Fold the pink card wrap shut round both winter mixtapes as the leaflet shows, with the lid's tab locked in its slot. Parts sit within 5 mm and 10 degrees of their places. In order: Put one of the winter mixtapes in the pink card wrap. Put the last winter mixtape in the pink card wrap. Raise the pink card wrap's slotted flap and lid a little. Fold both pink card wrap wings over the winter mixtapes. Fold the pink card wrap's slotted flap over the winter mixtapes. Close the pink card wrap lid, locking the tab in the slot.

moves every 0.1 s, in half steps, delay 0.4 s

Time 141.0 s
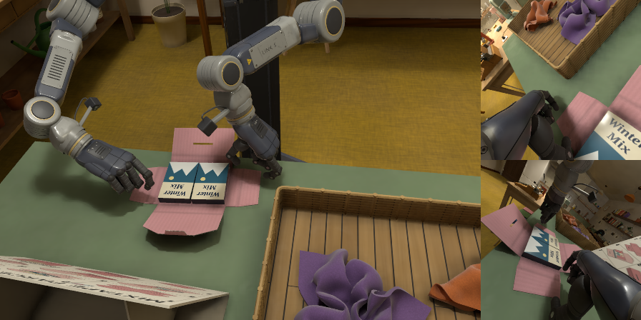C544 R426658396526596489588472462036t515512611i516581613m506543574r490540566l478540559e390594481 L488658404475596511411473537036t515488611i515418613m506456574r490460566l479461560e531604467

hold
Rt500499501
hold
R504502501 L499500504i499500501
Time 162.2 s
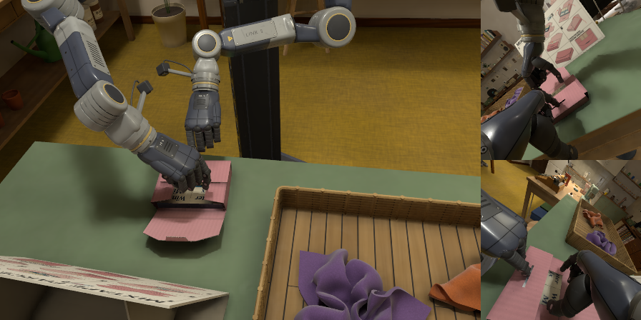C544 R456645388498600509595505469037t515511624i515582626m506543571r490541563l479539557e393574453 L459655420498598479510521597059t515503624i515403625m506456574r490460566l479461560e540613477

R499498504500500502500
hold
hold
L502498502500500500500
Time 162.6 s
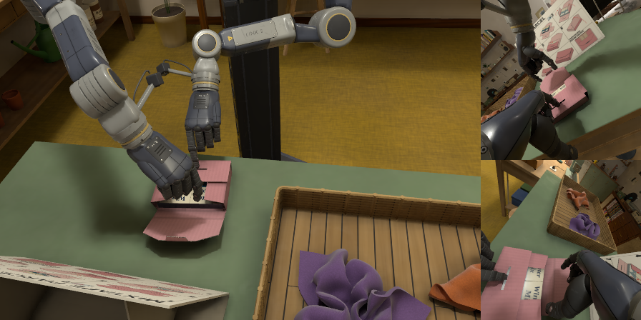C544 R454640381490599513587514452049t515503624i515591626m506543574r490540566l479539559e394567448 L459655420498598479510521597059t515503624i515403626m506456574r490460566l479461560e540613477

R499496494500504502500
R489488464503520507500 L499500504500498500500
R478482434504536511500 L499500506502496500500
R475492423505538509500 L501500506
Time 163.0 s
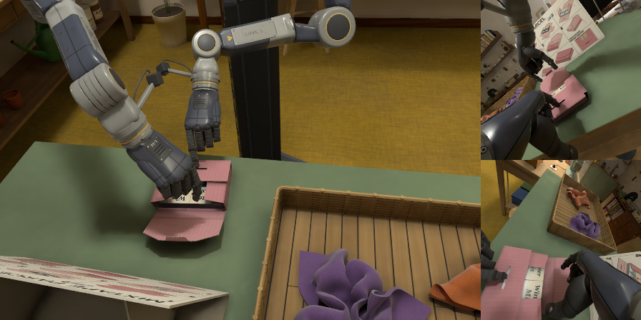C544 R453640381490599513586515452049t515503624i515591626m506543574r490540566l479539559e394567447 L459655421498598479510521597059t515503624i515403626m506456574r490460566l479461560e540613477

R476504430503534505500e544498460 L501500506i501502500
R484520447502524502500e541504470 L501500506
R491530464500514502500
R499538482500506500500 L501500504
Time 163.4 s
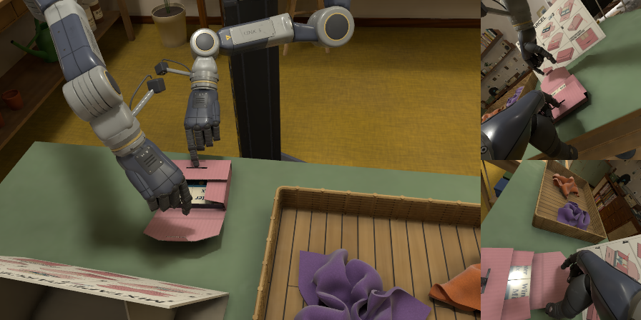C544 R449638368487597519573522435049t515503624i515591626m506543574r490540566l479539559e400564441 L459655421498598479508521598059t515503624i514403626m506456574r490460566l479461560e539613477

R499542492
R500542500
R503538507
R502524512
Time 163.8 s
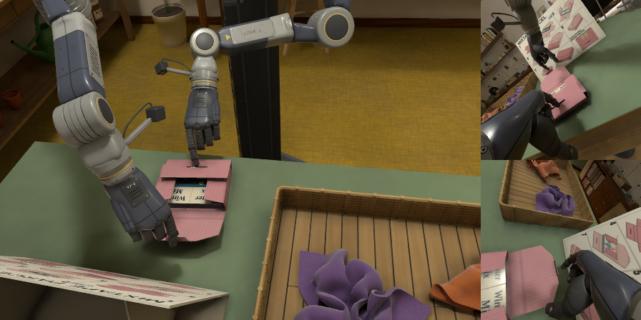C544 R447645359490597522564524427049t515503624i515591626m506543574r490540566l479539559e408567436 L459655422499598479508521598059t515503624i515403625m506456574r490460566l479461560e539613477

R503508519
R501494522498496500500
R498486524498490500500
R497480522498486500500
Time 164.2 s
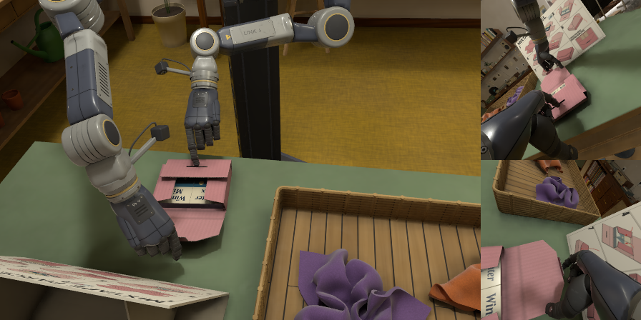C544 R447653360489597522564523427049t515503624i515591626m506543574r490540566l479539559e411572436 L459655422499598479508521598059t515503624i515403625m506456574r490460566l479461560e539613477

R499474520498486500500e480482509
R499470522498486500500 Li501502501
R498466526498486500500i500499500
R499464532498488500500
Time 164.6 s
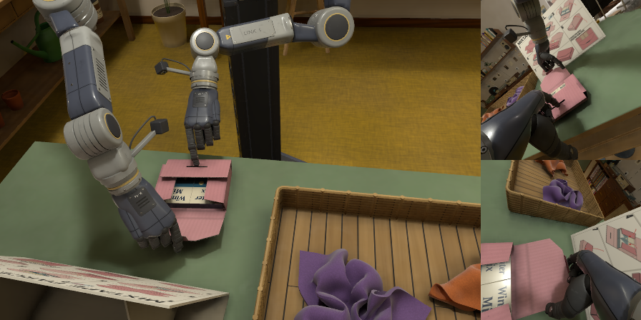C544 R446651364488597520569522431050t515503624i515591625m506543574r490540566l479539559e406571439 L459655422499598479508521598058t515503624i515404625m506456574r490460566l479461560e539613477

R501462536498488500500
R500464542500486500500i500499500
R501468549498486498500 Li501501500
R502476555497486495500e464490537
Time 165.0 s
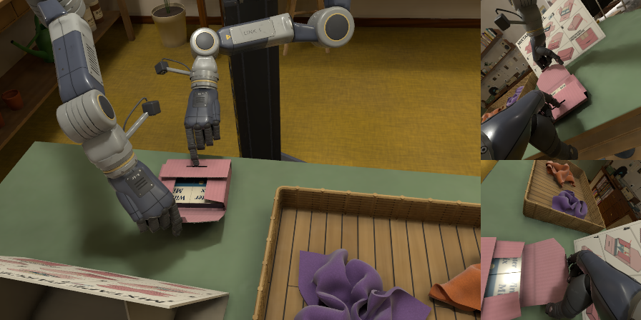C544 R445644369487598516576521438049t515503624i515591625m506543574r490540566l479539559e399567443 L459654422498598479508521598058t515503624i515404626m506456574r490460566l479461560e540613477

R501484561493488491500e461498547
R500496567492488487500
R500508569490488484500 Li500500501
R500522567490486484500i501499500
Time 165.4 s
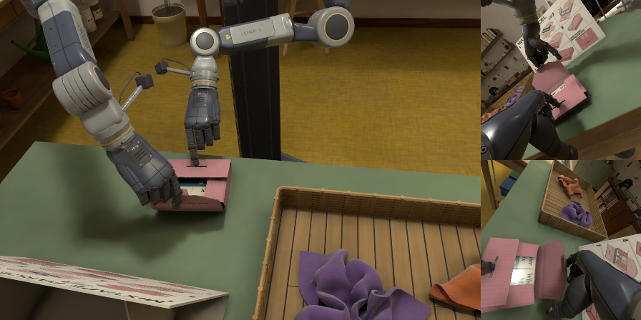C544 R445637379487598513582518446049t515503624i515591625m506543574r490540566l479539559e392564450 L459654422498598479508521598058t515503624i516404626m506456574r490460566l479461560e540613477

R499532561491486482500e484548568
R498538550491488482500 Li500501500
R498540538491488482500
R500538528491490482500 Li500500499
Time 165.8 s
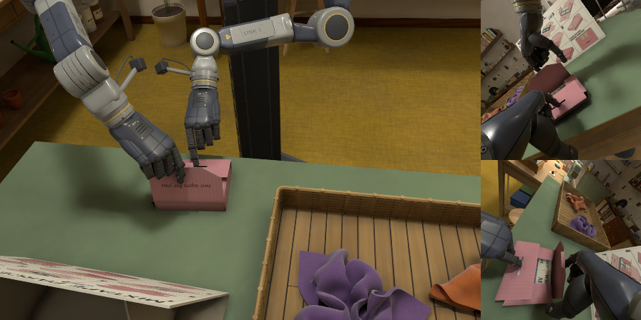C544 R445639393497600504588505453049t515503624i515591625m506543574r490540566l479539559e383571465 L459654422498598479508521598059t515503624i515403626m506456574r490460566l479461560e540613477

R499536522490492484500 L502502500500500500500
R498528516492494485500
R499518508492498485500 L502500502
R504510503495500491500
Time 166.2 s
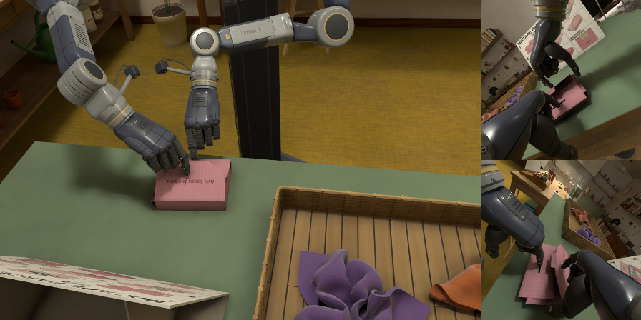C544 R445647401511599496591489461049t515503624i515591625m506543574r490540566l479539559e383583479 L459654422498598479508521598058t515503624i515404626m506456574r490460566l479461560e540613477

R510506503
R514504502
R516504502
R514506502
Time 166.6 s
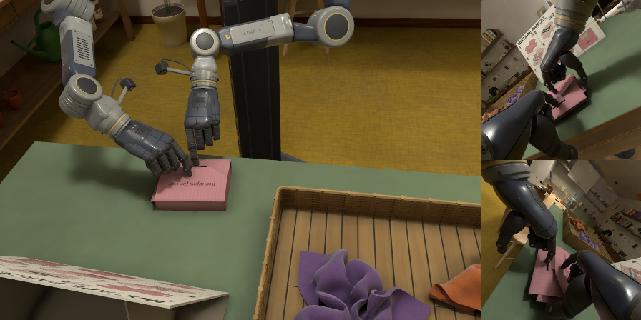C544 R445652403521597491590477464049t515503624i515590625m506543574r490540566l479539559e387591485 L459655422498598479508521597059t515503624i515403625m506456574r490460566l479461560e540613477

Re498494490
R508506503i501501501
hold
hold
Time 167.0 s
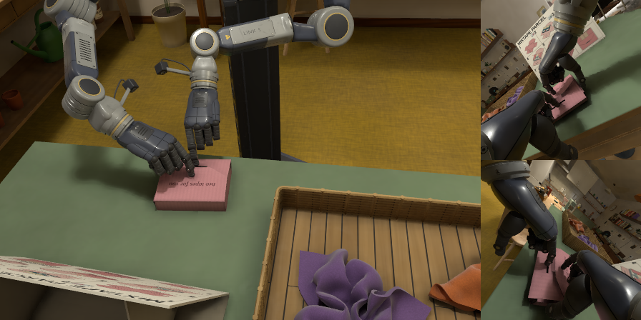C544 R447652403522597491590476464050t515502624i515590625m506543574r490540566l479539559e387591485 L459655422499598479508521597059t515503624i515403625m506456574r490460566l479461560e540613477

hold
Rt500503500 Li501501501
L502498502
R504504503i501499500 L503494507
R501504504t501503501 L504492515
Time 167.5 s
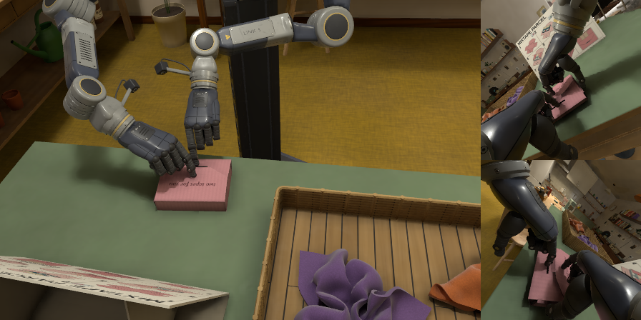C544 R447652403522597491590476464051t515501624i515591626m506543574r490540566l479539559e387591484 L459655422499598479508521597059t515503624i515403625m506456574r490460566l479461560e540613477

Rt501503501 L506492525502500500500
L505492533504500501500i500499499
Ri501497500 L506496541508500499500
L504504541512500500500
Ri501496500 L504516529514500500500i499500500
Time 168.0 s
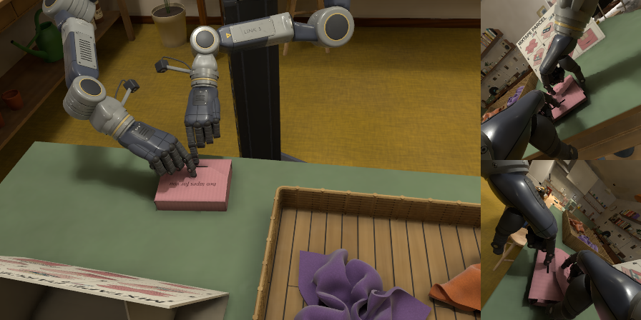C544 R447652403522597491590476464051t515502624i515593625m506543574r490540566l479539559e387591484 L459654424498598480508520598058t515503624i516404626m506456574r490460566l479461560e540614478

L504524515512500498500
Ri501495501 L501516496
L498504484502500500500
Ri502494501 L499500482
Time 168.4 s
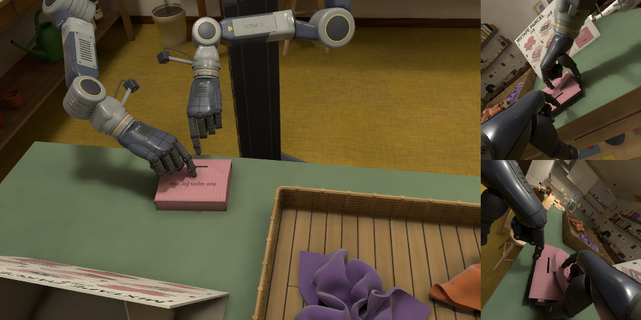C544 R447652403522597491590477464051t515503625i515593625m506543574r490540566l479539559e387591484 L460654432498599487508513599059t515503624i516403625m506456574r490460566l479461560e541615481

Rt502503500 L500498484
Ri502493501 L502496488
L501498492
R501504504i501493501 L501500492i500497500
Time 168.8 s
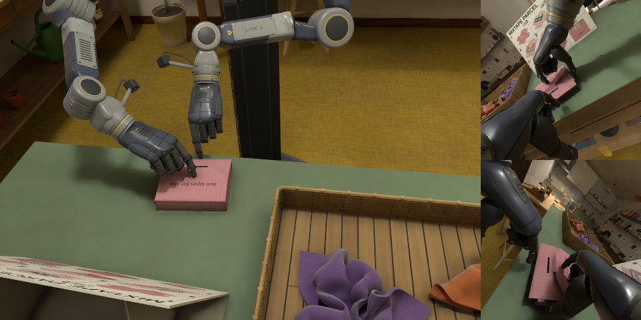C544 R447652403522597491590477464051t515503625i515593625m506543574r490540566l479539559e387590484 L460657431499600491508509599058t515503624i515404625m506456574r490460566l479461560e540614479

L501500492i501495499
R502506502i501492501 L503500492i501492499
Rt501502500 Li501490498
Ri501491501 Li500488498
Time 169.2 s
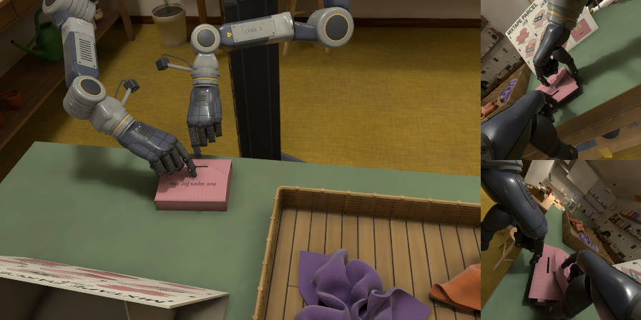C544 R447652403522597491590477464050t515503624i515593625m506543574r490540566l479539559e387591484 L460657428499600491508509599056t515503624i515408626m506456574r490460566l479461560e539614478

Ri502491501 L501500496i500487497
Li500486497
Ri502490501 Li501486496
Li501485496
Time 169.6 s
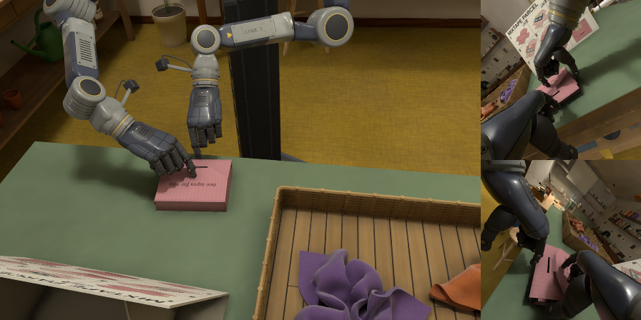C544 R447652403522597491590476464050t515503624i515593625m506543574r490540566l479539559e387591484 L460657428499600491508509599055t515503624i515410627m506456574r490460566l479461560e540614478

Li501485496
R503504505i503489501 L501500504i501484496
R503502505 L503498509
L503496507i500486496
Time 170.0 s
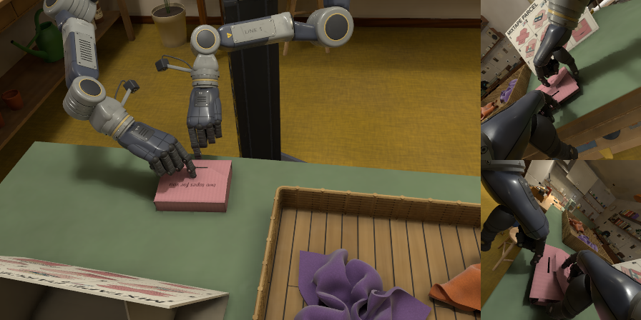C544 R447652403522597490590476464050t515503624i514593625m506543574r490540566l479539559e387591484 L460657428499600491508509599056t515503624i515408626m506456574r490460566l479461560e539613478

R501500506t502502500 L502496502i500489497
R501500506i503489500 L500496498i500491498
L501496494i500492498
Ri502492500 L501494492i500494498
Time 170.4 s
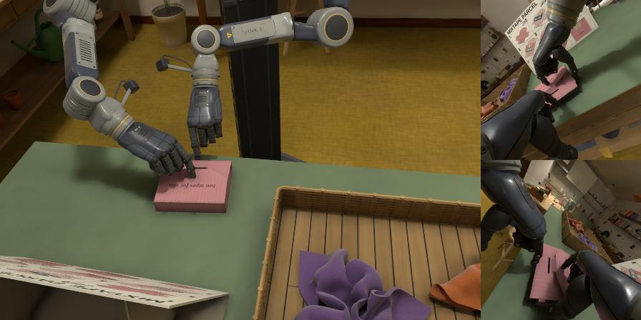C544 R447652402522597491590476464050t515503624i515591625m506543574r490540566l479539559e387591484 L460657429499600492508508599060t515503624i516401624m506456574r490460566l479461560e540614479

L501496492i500494498
Ri501494501 L500496490i499494498
Ri501495501 L502496490i499493498
Ri501495501 L501496492i500493498
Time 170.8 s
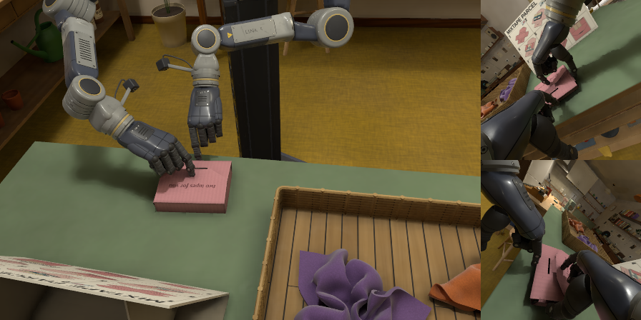C544 R447651403522597491590476464048t515503624i516588625m506543574r490540566l479539559e387590484 L460657429499600492508508599060t515503624i515399625m506456574r490460566l479461560e540614479

R503506505i501496501 L501498492i500493498
L502498490
R503506505i501496500 L501498492
Rt500500501i502496500
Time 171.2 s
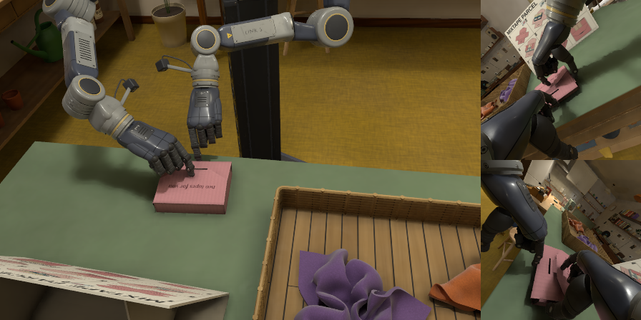C544 R447651403522597491590476464048t516503624i515588626m506543574r490540566l479539559e387590484 L460657428499600492508508599059t515503624i515403625m506456574r490460566l479461560e539614478

Ri502496500 Li501491498
Ri502497500
Li501490498
hold
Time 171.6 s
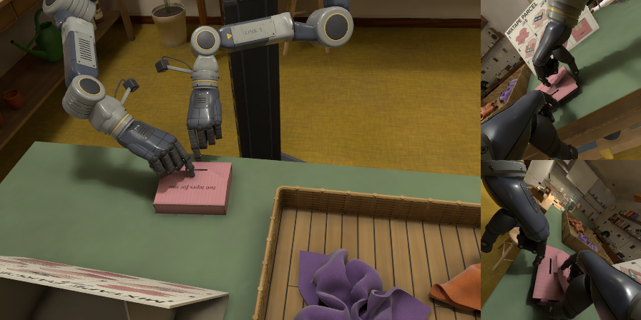C544 R447651403522597490590476464048t516504624i515589626m506543574r490540566l479539559e387591484 L460657427499600491508509599058t515503624i514404625m506456574r490460566l479461560e539613478

R503502505502500502500 L504498503500502500500
R504502501t500500499 L507498507i501491497
R502502488502500502500 L505498507
R500504474t501500499i502497501 L503496507
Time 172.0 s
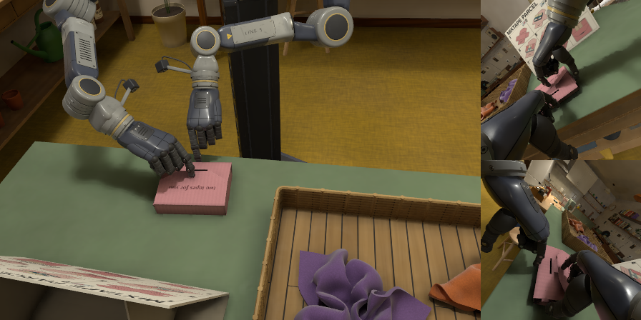C544 R447652402522597491590476464049t515503625i515590625m506543574r490540566l479539559e387591484 L460657427499600491508509599059t515503624i515403626m506456574r490460566l479461560e539613478

R499506464t501500500 Li500498499
R498508459t500500501i500498501 Li500505501
R498508461 Li500507502
R497508467t499501500i499498500e507492465 Li499507502
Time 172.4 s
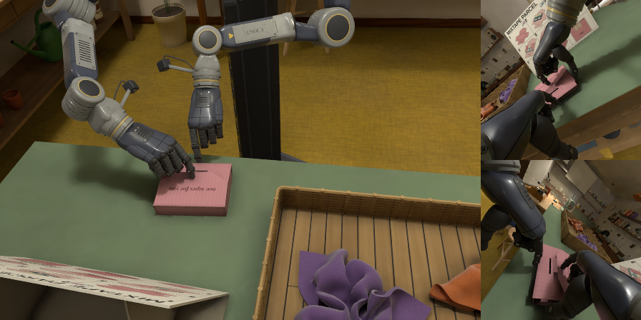C544 R447652400522597491590476463049t516503624i517589625m506543574r490540566l479539559e388591482 L461657428499600491509509599062t515503624i516395623m506456574r490460566l479461560e540614479

R497508481
R499506494i498498500 L500500500
R500506498 L501500496
Ri498497500 L501498494
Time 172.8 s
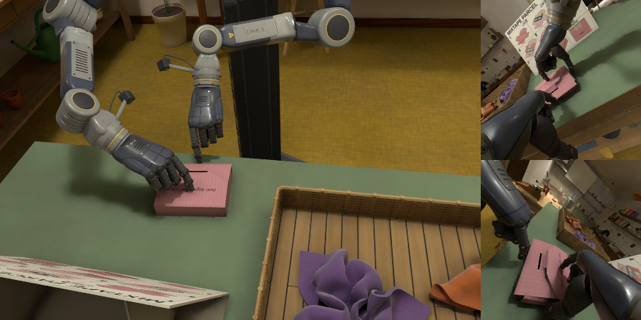C544 R446653391522597491590476463050t516502625i517591626m506543574r490540566l479539559e390591474 L461657428499600491509509599059t515503624i515401625m506456574r490460566l479461560e540614479

Ri498497500 L501498494
L501500494
Ri499496500 L501500494
L501498496
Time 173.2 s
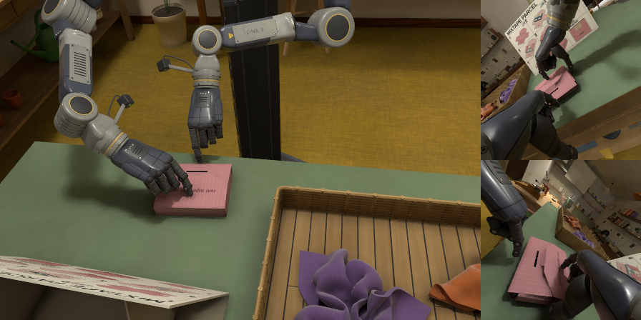C544 R446653391522597491590476463050t515503624i516592626m506543574r490540566l479539559e390591473 L460657427499600491509509599058t515503624i515403625m506456574r490460566l479461560e540614478

L501498496
L501500496
L501500496i501498500
Ri501495501 L501498496
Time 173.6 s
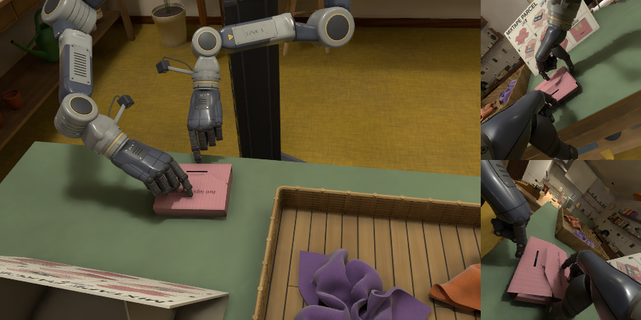C544 R446653390522597491590476463050t515503624i514592625m506543574r490540566l479539559e390591473 L460657426499600492509509599058t515503624i515404625m506456574r490460566l479461560e540613478

Li501497500
hold
Li500498499
Ri502495501 Li500498499
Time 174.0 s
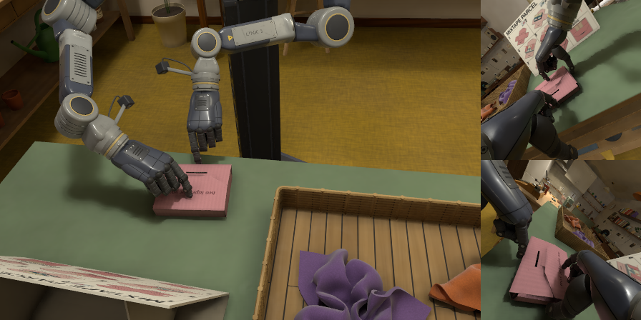C544 R446653390522597491590476463050t515503624i514592625m506543574r490540566l479539559e390591473 L460657424499600491509509599058t515503624i515404626m506456574r490460566l479461560e539613477

hold
hold
R501502506
R501500508 L502500500
